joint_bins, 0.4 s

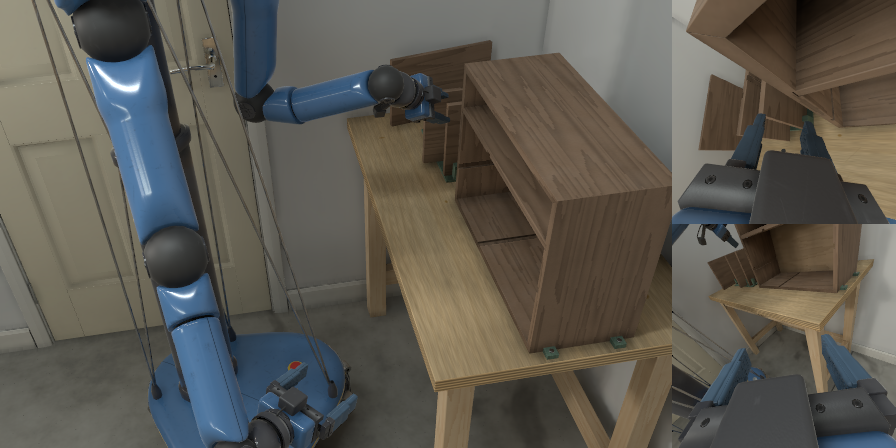R joints 42 31 29 59 -109 -125, 467 -317 138, 14 96 -26, 98 -17 -9, 94. L joints 8 -16 127 -46 -81 -1, 389 419 271, 29 76 -58, 35 -65 -67, 48. Torso joints 795. Base. Camera 872 -965 1104, -38 68 -63, 89 46 -5

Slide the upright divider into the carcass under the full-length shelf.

128 128 128 128 128 128 255 199 149 143 198 98 87 129 128 128 128 128
